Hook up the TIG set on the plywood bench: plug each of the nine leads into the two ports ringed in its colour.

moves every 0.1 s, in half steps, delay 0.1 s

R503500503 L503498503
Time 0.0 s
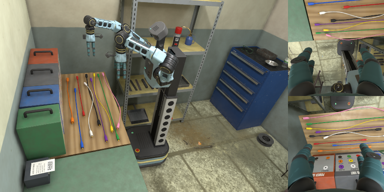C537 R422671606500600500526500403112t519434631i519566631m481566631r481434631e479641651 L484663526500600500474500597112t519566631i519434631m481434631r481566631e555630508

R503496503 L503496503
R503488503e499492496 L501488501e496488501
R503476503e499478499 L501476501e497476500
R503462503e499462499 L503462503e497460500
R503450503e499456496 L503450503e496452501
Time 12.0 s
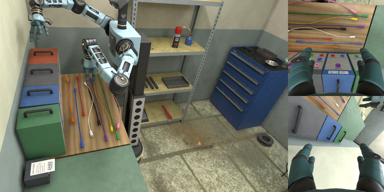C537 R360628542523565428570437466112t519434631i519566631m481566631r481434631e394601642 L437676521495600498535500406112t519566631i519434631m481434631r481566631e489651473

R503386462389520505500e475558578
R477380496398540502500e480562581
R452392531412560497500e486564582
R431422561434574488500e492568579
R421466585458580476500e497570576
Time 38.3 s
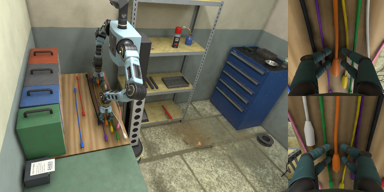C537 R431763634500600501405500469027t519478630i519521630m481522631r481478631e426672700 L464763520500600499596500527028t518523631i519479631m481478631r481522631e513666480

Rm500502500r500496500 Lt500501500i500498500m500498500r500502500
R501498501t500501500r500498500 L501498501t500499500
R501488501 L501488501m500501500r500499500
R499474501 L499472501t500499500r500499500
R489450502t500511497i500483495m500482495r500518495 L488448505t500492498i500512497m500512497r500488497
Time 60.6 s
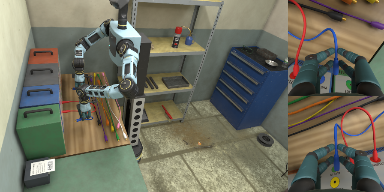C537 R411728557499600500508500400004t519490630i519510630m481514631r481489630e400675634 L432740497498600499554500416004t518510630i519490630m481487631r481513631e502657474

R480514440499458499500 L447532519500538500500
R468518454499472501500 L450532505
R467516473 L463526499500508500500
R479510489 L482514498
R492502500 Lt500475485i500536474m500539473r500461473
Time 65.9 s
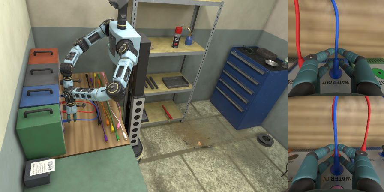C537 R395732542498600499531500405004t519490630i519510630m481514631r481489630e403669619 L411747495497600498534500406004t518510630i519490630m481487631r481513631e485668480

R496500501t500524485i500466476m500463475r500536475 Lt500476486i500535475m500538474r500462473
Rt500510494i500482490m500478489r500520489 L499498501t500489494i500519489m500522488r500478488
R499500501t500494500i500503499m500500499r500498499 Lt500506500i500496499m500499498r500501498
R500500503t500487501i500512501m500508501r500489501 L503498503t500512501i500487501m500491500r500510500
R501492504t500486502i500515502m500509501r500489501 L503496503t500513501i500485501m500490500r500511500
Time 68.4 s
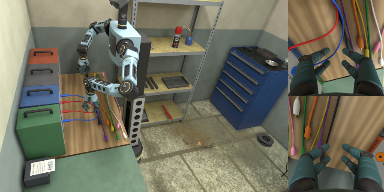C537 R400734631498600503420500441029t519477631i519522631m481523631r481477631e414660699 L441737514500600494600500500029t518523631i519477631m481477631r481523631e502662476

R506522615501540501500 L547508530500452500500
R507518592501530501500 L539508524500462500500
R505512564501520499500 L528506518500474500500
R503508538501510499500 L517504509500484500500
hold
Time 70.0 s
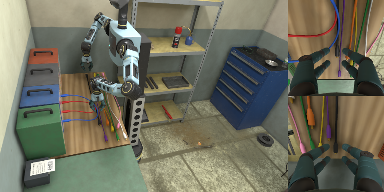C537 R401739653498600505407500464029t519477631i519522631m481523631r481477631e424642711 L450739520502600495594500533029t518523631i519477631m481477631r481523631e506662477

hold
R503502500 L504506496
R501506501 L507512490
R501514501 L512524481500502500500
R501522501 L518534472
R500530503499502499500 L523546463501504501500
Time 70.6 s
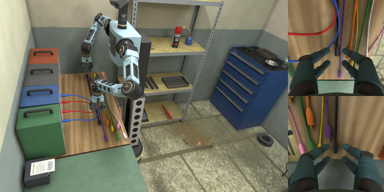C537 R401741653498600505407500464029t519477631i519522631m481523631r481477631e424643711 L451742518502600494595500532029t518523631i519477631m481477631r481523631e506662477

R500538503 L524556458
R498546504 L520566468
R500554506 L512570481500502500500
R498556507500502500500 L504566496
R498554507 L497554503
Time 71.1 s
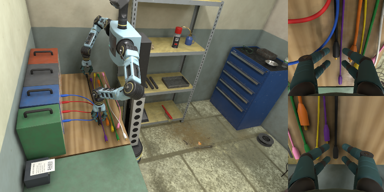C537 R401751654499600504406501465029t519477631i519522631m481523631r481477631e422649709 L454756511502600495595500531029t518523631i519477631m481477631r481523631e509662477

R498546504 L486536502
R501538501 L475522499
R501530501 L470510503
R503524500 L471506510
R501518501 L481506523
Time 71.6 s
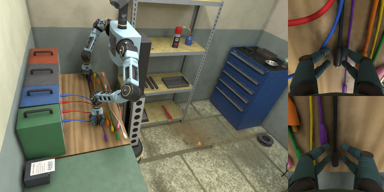C537 R400761655499600504406501465029t519477631i519522631m481523631r481477631e422655706 L450763511502600495595500530029t518523631i519478631m481477631r481523631e506668480

R501516501 L486506532
R503512500 L493504531
R503510500 L496504525
L499502517i500498500
Li500498501
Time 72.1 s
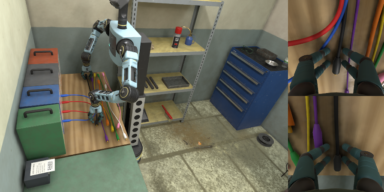C537 R400764655499600505406501465029t519477631i519522631m481523631r481477631e421658705 L447764517502600495595500530028t518523631i519478631m481477631r481523631e503673482

L503502503
hold
Lt500500501
Li500498501
Rt500505500i500496501m500494500r500505500 Lt500496500i500504500m500504500r500495500
Lt500495500i500505500
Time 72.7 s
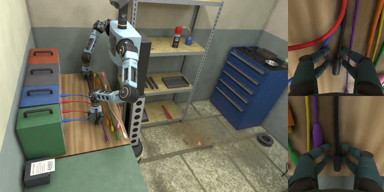C537 R400764655499600504406501465028t519478631i519522631m481523631r481477631e421658705 L447764518501600495595500530029t518522631i519478631m481477631r481523631e503674483

Rt500505500i500496500m500494500r500505500 Lt500495500m500504500r500495500
Rt500505500i500494500m500494500r500505500 Lt500495500i500505500m500504500r500495500
R501502501t500505500i500494500m500499500r500501500 Lt500495500i500505500m500504500r500495500
Rt500505500i500494500m500499499 Lt500495500i500505500m500499500r500499500
Rt500505500i500494500 Lt500495500i500505500m500499500
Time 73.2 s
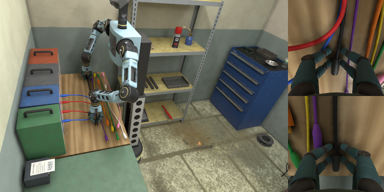C537 R400764655499600504406500465016t519485631i519517631m481518632r481482632e421658705 L447764518502600496595500530018t518516631i519483631m481482631r481518632e503674483

Ri500494500 Lt500494500i500505500
Rt500505498i500491497m500489497r500511497 Lt500498499i500501499m500502499r500497499
Rt500516492i500475487m500472487r500528487 Lt500488494i500517492m500520493r500480492
Rt500525485i500464475m500459475r500540475 Lt500478488i500531481m500535482r500465481
Rt500526484i500462472m500458472r500541472 Lt500473483i500538472m500543472r500458470
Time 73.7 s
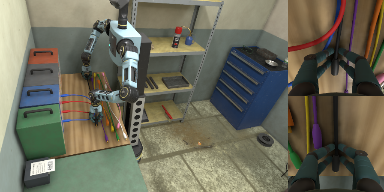C537 R400764655499600504406500466005t518491630i519511631m481516631r481483631e421658705 L447764518502600496595500530006t518511630i519490630m481482631r481515631e503674483

R503498500t500526483i500462471m500458471r500541471
R504490499m500458470r500542471 L506490497
R506478495t500524485i500464474m500460474r500539474 L512476495
R508464482t500519490i500471482m500467482r500532482 L530464488t500478488i500531480m500535479r500464478
R512456469t500513494i500479489m500475489r500524489 L546460482t500483492i500523487m500527486r500472485
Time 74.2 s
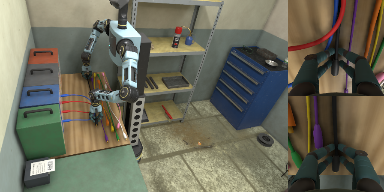C537 R400762654499600504406501465004t518491630i519511630m481515631r481484631e422657706 L448762517502600495595500530004t519511630i519491629m481483631r481515631e503673482

R512456472t500512494i500481490m500477489r500522490 L540462484t500486494i500519490m500523490r500476489
R509464481m500477489 L524466494t500483492i500523487m500527486r500472485
R504478493 L510476502t500484492i500522488m500526487r500473486
Lt500487495i500517492m500521491r500478490
hold
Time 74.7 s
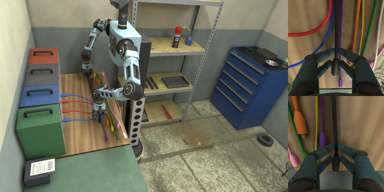C537 R402754649499600505406500466004t518491630i519511630m481516631r481484631e421655706 L454754515501600495595500530004t519511630i519490629m481483631r481515631e508664478

Rt500514494i500479489m500475488r500524489 Lt500485493i500522489m500526488r500474487
R503498500t500517492i500475486m500471485r500528486 Lt500482491i500526485m500530485r500470484
Rt500519489i500471482m500467481r500532482 Lt500479488i500529481m500534481r500466480
Rt500522487i500467478m500463477r500536478 Lt500477486i500533477m500537477r500463476
Rt500524486i500464475m500460474r500539475 Lt500474484i500535474m500540474r500460472
Rt500526483i500462471m500457470r500542471 Lt500473483i500537472m500541472r500458470
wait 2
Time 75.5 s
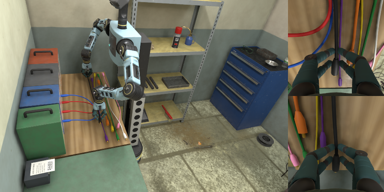C537 R402754649499600505406501466004t518491630i519511630m481515631r481485631e421655706 L454754515502600495595500530004t519510630i519491630m481483631r481514631e508664478

R511496503 L514498503r500459470
R522496506 L526494511500502500500
R543494514 L543482528500512500500
R561492522500498500500 L545466543500528500500
R566480526500484500500 L518450557500550500500
R557468523500468500500 L478442567500566500500
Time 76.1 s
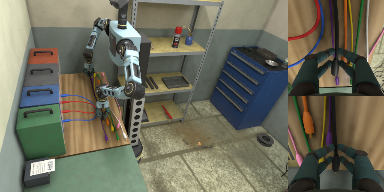C537 R408753652499600505406500465004t518491630i519511630m481515631r481485631e423652708 L460751519501600495597500523004t519510630i519491630m481483631r481514631e511662478

R529460514500454500500 L441442580500568500500e441558519
R500456506500446500500 L420448591500562500500e415578532
R475454499500440500500 L410452597500554500500
R459452497500436500500 L409456601500550500500
R448452497500432500500 L411456602501548501500
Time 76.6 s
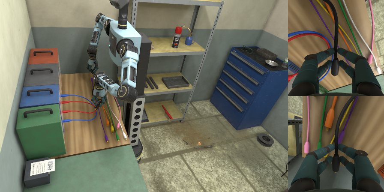C537 R413744655497600504423500436004t518491630i519511630m481515631r481485631e425642712 L448739537499600495597500476004t519510630i519491630m481483631r481514631e498674483

R438452495500430500500 L411456602501548501500
R435452495500430500500 L411458602501548501500
R432454495499430501500 L411462602501548501500
R431462493500430503500 L410478603501548501500
R431478493500430503500 L410496603501550501500
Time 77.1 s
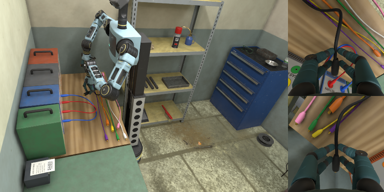C537 R399734653496600501467500406004t518491630i519511630m481515631r481485631e426637712 L427730560497600495581500442004t519511630i519491630m481483631r481514631e471685499

R431504493501430501500 L413520600501548501500
R432530492500432500500 L416540597501546501500
R431552490500438500500 L418558590503544503500
R434564488500446503500 L419568581503542503500
R437560485500460503500e469562466 L420566555503532503500
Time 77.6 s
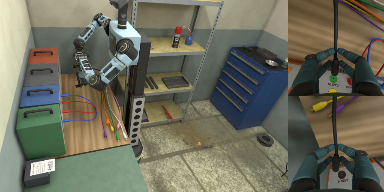C537 R383736652496600498519499402004t519491630i519511630m481515631r481485631e422645709 L407735583497600496554499416004t519510630i519491630m481483631r481514631e451683521

R443548482500474503500e470554465 L424556530503522503500
R454532483e474540469 L438540506
R469518488e482526478 L456526494
R485508492 L478512491501502504500
L493506493
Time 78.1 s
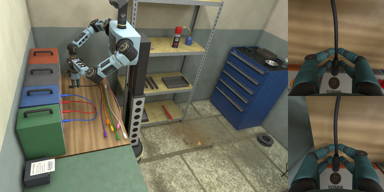C537 R370747649496600497538499407004t519491630i519511630m481515631r481485631e416655703 L391747590496600498539499408004t519510630i519491630m481483631r481514631e444680535

hold
hold
hold
hold
hold
L503498497
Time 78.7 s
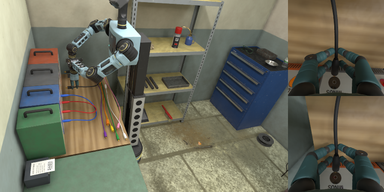C537 R369747649495600497537499407004t519491630i519511630m481515631r481485631e415656702 L390748590495600498539500408004t519510630i519491630m481483631r481514631e444680535

hold
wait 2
R493498496 L495498494
R485498492501498501500 L483496491501498499500
R475498488 L475496488
R471498486 L471496486
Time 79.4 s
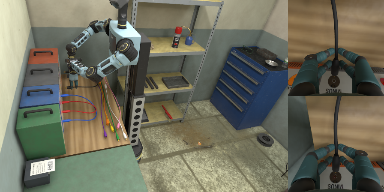C537 R368747648495600497538500407004t519491630i519511630m481515631r481485631e415657701 L388747589495600498539500408004t519510630i519491630m481483631r481514631e444679535

R474498486 L472496488
R481498491 L479496489
R486498491 L485498492
R489498494 L489498494
L488498492
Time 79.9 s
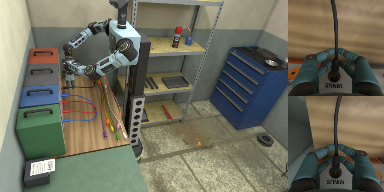C537 R362748646495600498538500408004t519491630i519511630m481515631r481485631e412660698 L382747587496600498540500408004t519510630i519491630m481483631r481514631e442677538

R499498499 L485498492
L481498491
L478498488
L478498488
L474498486
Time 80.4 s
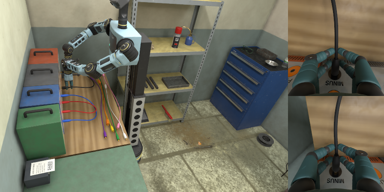C537 R362747646494600498538500408004t519491630i519511630m481515631r481485631e412660697 L380747586496600499540500408004t519510630i519491630m481483631r481515631e441675540

R493500496
R486500494 L483500491
R481500491 L490498493
R476500489 L499498496
R472500488 L499500496
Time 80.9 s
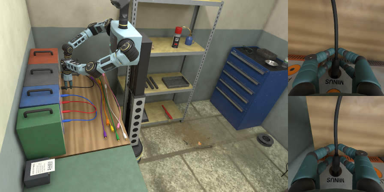C537 R361747646495600498538500408004t519491630i519511630m481515631r481485631e411661696 L379747586496600499540500408004t519510630i519491630m481483631r481515631e440674541

R472500488
R474496489
R481498491
R490498495 L497498497
R499498499 L500498497
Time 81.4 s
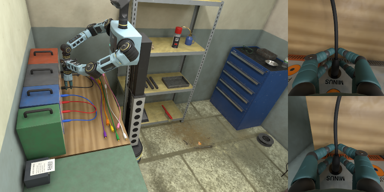C537 R359747645495600498538500408004t519491630i519511630m481516631r481485631e410662695 L379747586495600498540500408004t519510630i519491630m481483631r481514631e440675541

R503498500 L501500499
R506498500 L504500499
R506498500
hold
hold
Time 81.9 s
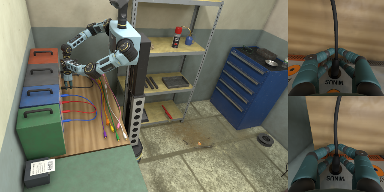C537 R359748645494600498538500408004t519491630i519511630m481515631r481485631e411661696 L379747586496600499540500408004t519510630i519491630m481483631r481514631e441675540

hold
hold
R507498499
R508496500
hold
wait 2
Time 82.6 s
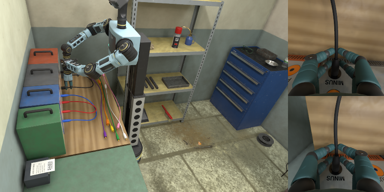C537 R359747645494600498538500408004t519491630i519511630m481515631r481485631e411661696 L379747586495600498540500408004t519510630i519491630m481483631r481514631e441676539

R504498499 L500498497
R500498497t500526484i500462472m500458471r500541472 L497498494t500474484i500536473r500459471
Rt500518490i500471482m500467480r500532481 Lt500482490i500527483m500532482r500468481
R503498497t500501497i500493495m500488494r500511494 L499498496t500498498i500506496m500512495r500489495
R504498499t500488501i500510501m500505500r500495500 L500498497t500510501i500489501m500496500r500506500
R506496500t500486502i500513501m500507500r500493500 L501496499t500512501i500486501m500494500r500508500
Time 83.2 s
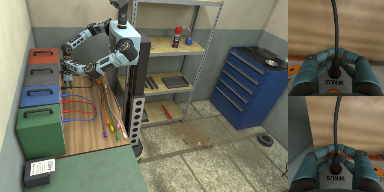C537 R359747645494600498538500408005t518489629i519511630m481516631r481483631e411661696 L379747585496600498539500408005t519512630i519490629m481482631r481516631e441675540

R507490502t500487502i500514501m500508500r500493500 L504486499t500512501i500485502m500494500r500508500
R506482500t500495501i500507501m500505500r500496500 L508472500t500505500i500493501r500505500
R508464500i500502500m500502500r500499500 L516446496500496500500t500501500m500499500r500502500e495492469
R514450501500504500500t500501500 L527426488500492500500t500499500e498492450
R537450496500514500500i500499500m500499500 L554422467500482500500r500499500
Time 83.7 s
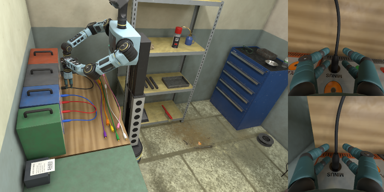C537 R360743645494600498538500408031t518476631i519523631m481523631r481477631e411660697 L380741585495600498541501409030t519523631i519477631m481477631r481523631e440675537

R563462491500528500500 L578428446500474500500
R588484486501538499500 L597442431499464499500
R601502485501546499500 L606454423499458499500
R605512484499552499500 L609474420500454497500
R604516485499558499500 L609494420500450497500
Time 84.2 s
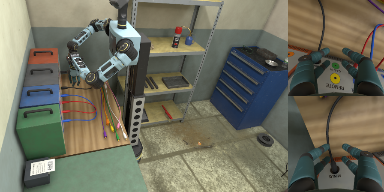C537 R376739643494600500514501401029t518477631i519523631m481522631r481477631e415655703 L398727572495600498561501421030t519523631i519477631m481477631r481523631e448678517

R600518487499560499500 L610516422499444496500
R597520486499562499500 L610530422499442496500
R595520485499562499500 L608540422499440499500
R594518486500562500500 L608542422499442499500
R593518485501562499500 L609544423499442499500
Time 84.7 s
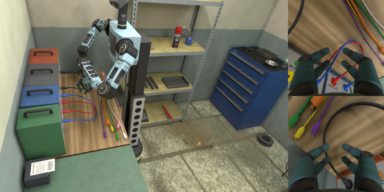C537 R397743640494600502467500406029t518477631i519523631m481522631r481477631e419655705 L422732555497600496589501454030t519523631i519477631m481477631r481522631e469684500

R594518486500562497500 L609542423500442497500
R597522486499562499500 L606540423499444499500e611462443
R600522487499560499500 L606538423499446499500
R600524487500556500500e516536491 L609534423499448499500
R597524486500550500500 L607530425499452499500
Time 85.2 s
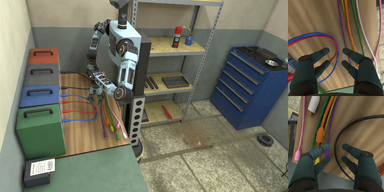C537 R419748637496600504428500431029t518477631i519523631m481522631r481477631e423661705 L445741538499600495600501496030t519523631i519477631m481477631r481522631e495679486

R584522487500542500500 L599526430499458499500
R568518491499534499500 L584520438500466500500
R548512493499522499500 L564514454501476499500
R531508495500514500500 L544508470501486499500
R516504499 L523502487499492499500
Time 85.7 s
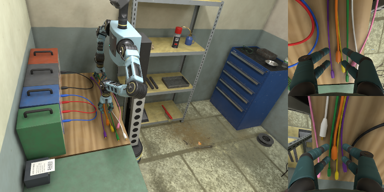C537 R435752634498600505412500453029t518477631i519523631m481522631r481477631e427669703 L464746524501600495597500524030t519523631i519477631m481477631r481522631e512660478

L509500495
hold
R501500501
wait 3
R499500501 L501500501
L500500503
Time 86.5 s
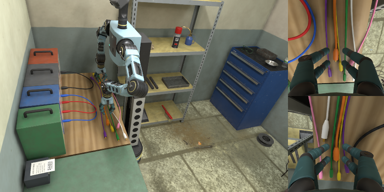C537 R436752634498600505411500455029t518477631i519523631m481522631r481477631e428670702 L466746523501600495597500526030t519523631i519477631m481477631r481522631e514658477

R499502501
L501500501
hold
hold
R498502504 L501504499501500499500
R495510510500502500500 L503508497502500496500
